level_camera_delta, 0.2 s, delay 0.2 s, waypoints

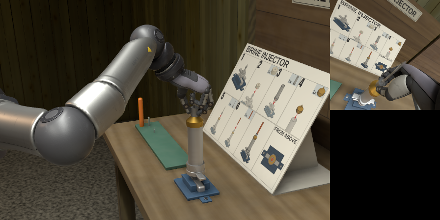R 53 340 950, -1 96 28, 100 2 -2, 9, tips 12 28 104, 21 50 105, 4 49 105, -8 35 48. Base. Camera 541, -1 34 94, 100 4 0

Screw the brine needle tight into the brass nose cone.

R500500501500571499491t502517493i497490497m500489495r500500500 B500500500
